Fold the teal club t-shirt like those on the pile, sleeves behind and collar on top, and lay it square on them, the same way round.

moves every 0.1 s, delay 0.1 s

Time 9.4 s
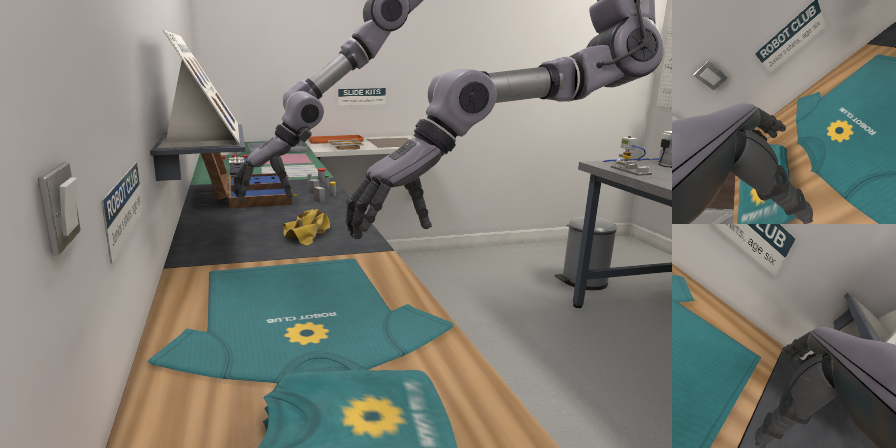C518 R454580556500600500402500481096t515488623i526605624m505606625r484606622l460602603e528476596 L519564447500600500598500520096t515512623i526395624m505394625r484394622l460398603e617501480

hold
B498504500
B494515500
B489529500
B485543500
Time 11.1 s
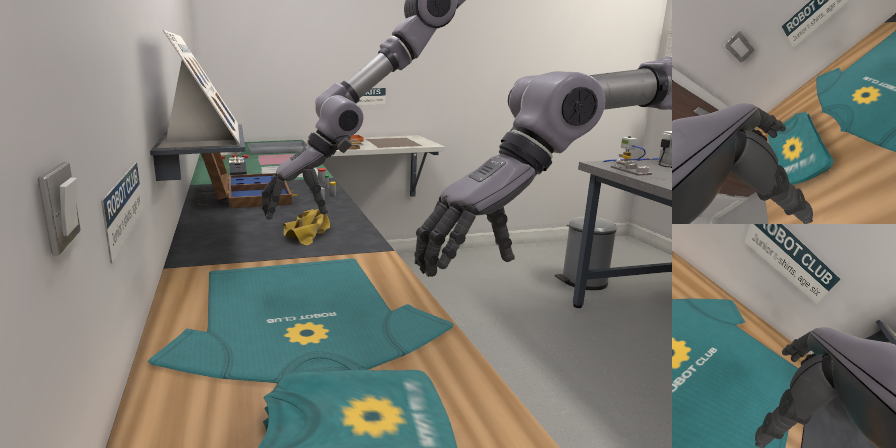C518 R476580521500600500402500481096t515488623i526605624m505606625r484606622l460602603e549476560 L541564412500600500598500520096t515512623i526395624m505394625r484394622l460398603e638501445

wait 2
R499500501500500501500
R499501501500501502500
R498501502500501503500
R498502503500501504500
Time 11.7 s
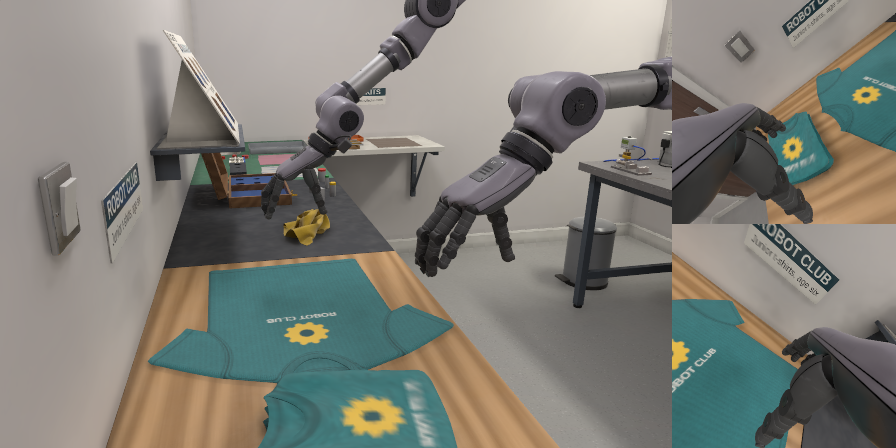C518 R475580521499600500402499481096t515488623i526605624m505606625r484606622l460602603e549476560 L541564412500600500598500520096t515512623i526395624m505394625r484394622l460398603e639501445

R496502504500501506500
R495502504500501507500e507507501
R495502504499501508500e506506500
R494501504499500509500e506506500
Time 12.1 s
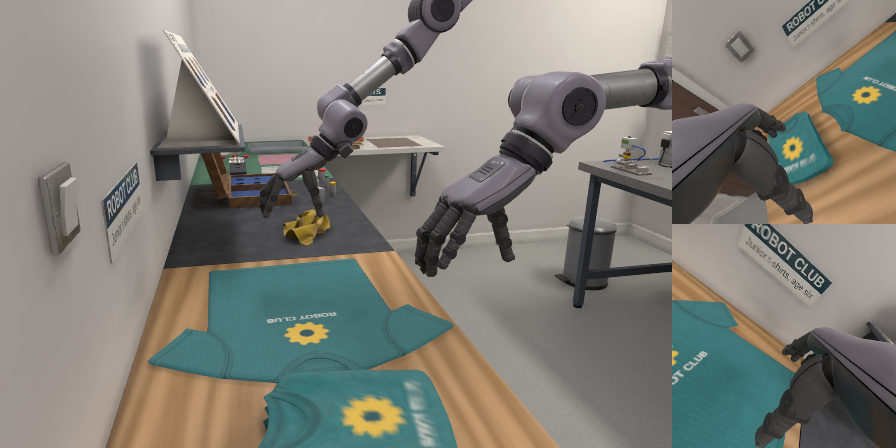C518 R474581522491600500402491483096t515488623i526605624m505606625r484606622l460602603e551479561 L541564412500600500598500520096t515512623i526395624m505394625r484394622l460398603e639501445

R495501504498499510500e509508500
R495500503497499510500e510509500
R496500502496498510500e511510501
R497499501495497510500e512510501
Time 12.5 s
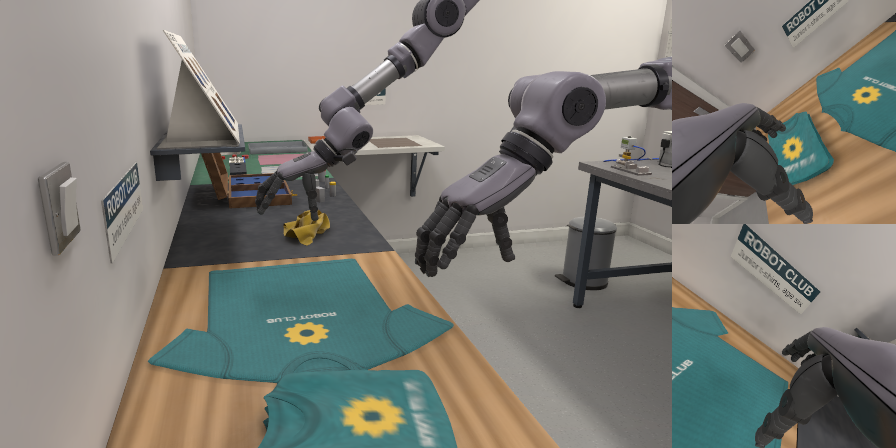C518 R471581524477597497404477483096t515488623i526605624m505606625r484606622l460602603e554481561 L541564411500600500598500520096t515512623i526395624m505394625r484394622l460398603e639501445

R499499500495495509500
R501499500495494507500e513511501
R503500501495493506500
R505499499494492504500e514510500
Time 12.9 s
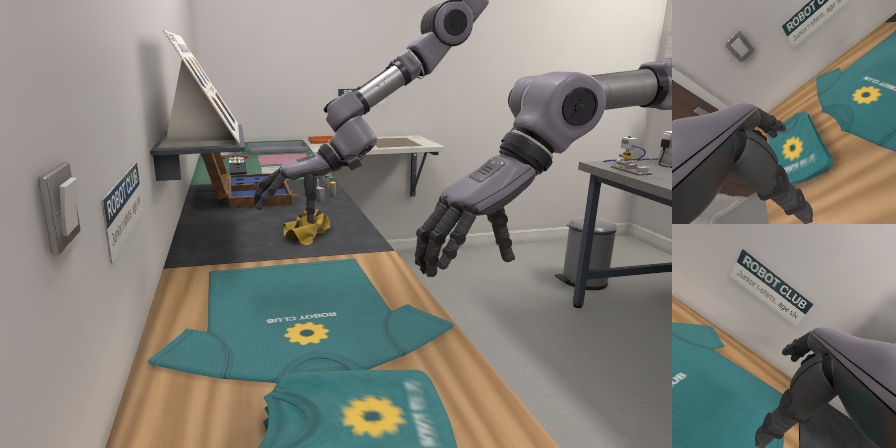C518 R470580524465593486410463477096t515488623i526605624m505606625r484606622l460602603e561487562 L541564412500600500598500520096t515512623i526395624m505394625r484394622l460398603e639501445

R508501501495492502500e515511500
R510502501495491499500e515510500
R511503504497492497500e515510501
R513503507498493495500e516510501
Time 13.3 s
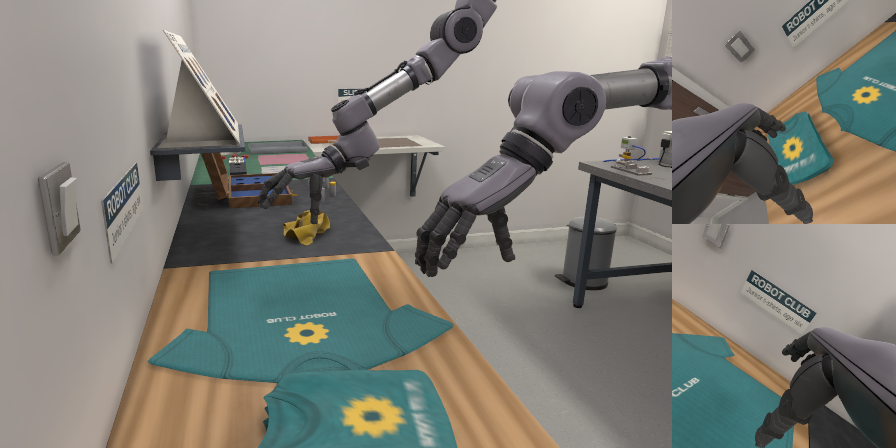C518 R473581523466591476414459470096t515488623i526605624m505606625r484606622l460602603e565490562 L541564411500600500598500520096t515512623i526395624m505394625r484394622l460398603e639501445

R514504508500494493500e515509501
R514505511502496492500
R513505513503498492500
R513504516504499491500
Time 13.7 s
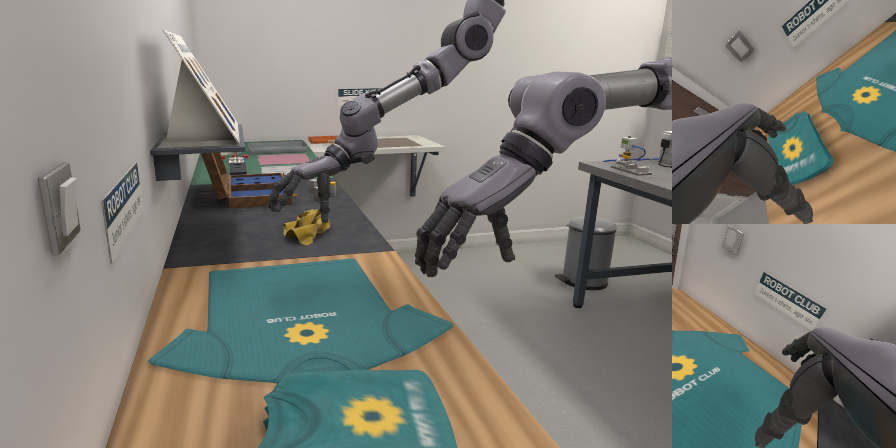C518 R479582527477593473413467463096t515488623i526605624m505606625r484606622l460602603e572494563 L541564412500600500598500520096t515512623i526395624m505394625r484394622l460398603e639501445

R512504519505501490500
R511502520506503491500
R510501520507504492500
R509500520508505493500
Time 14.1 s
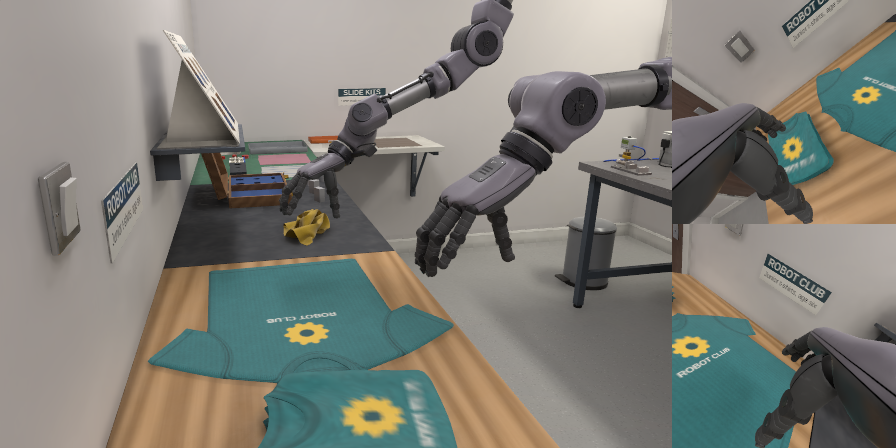C518 R484584534489597479409482462096t515488623i526605624m505606625r484606622l460602603e578497563 L541564412500600500598500520096t515512623i526395624m505394625r484394622l460398603e639501445

R506498520508506494500
R506498519507506495500
R504497518506507496500
R504497516506507497500
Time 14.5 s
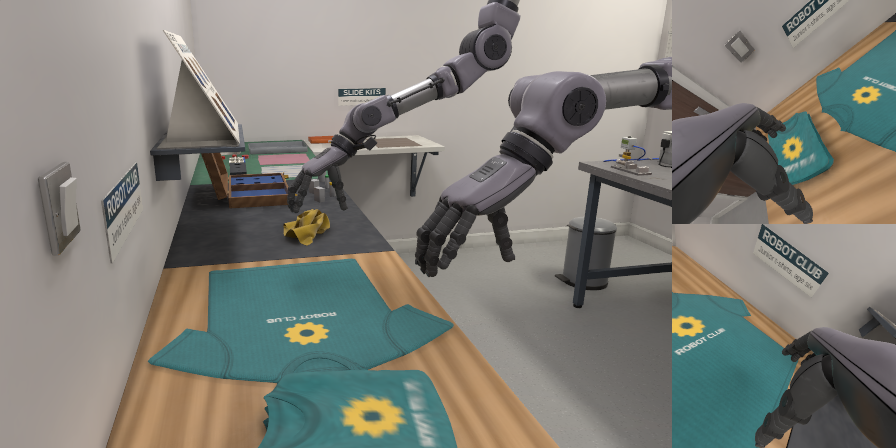C518 R488583543497599490405494468096t515488623i526605624m505606625r484606622l460602603e582499564 L541564411500600500598500520096t515512623i526395624m505394625r484394622l460398603e639501445

R503496514506506498500
R502496511505505499500
R502497508503503499500
R501498505502502500500
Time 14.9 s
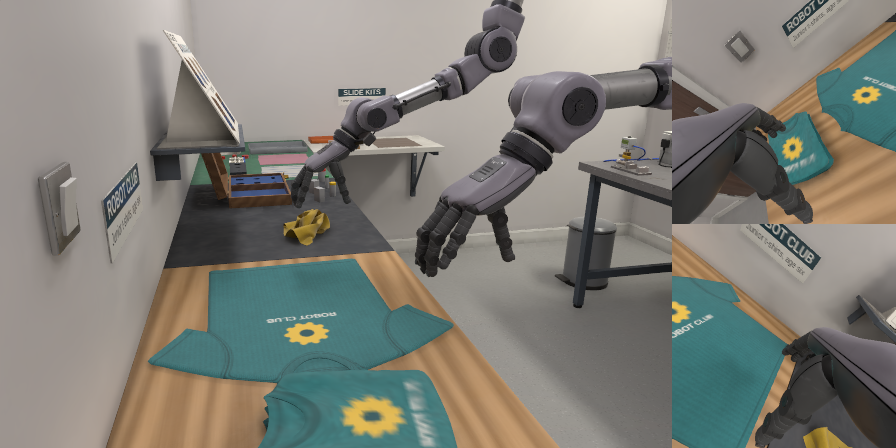C518 R489582550500600498403500477096t515488623i526605624m505606625r484606622l460602603e586500564 L541564412500600500598500520096t515512623i526395624m505394625r484394622l460398603e639501445

hold
R500500501
hold
hold
hold
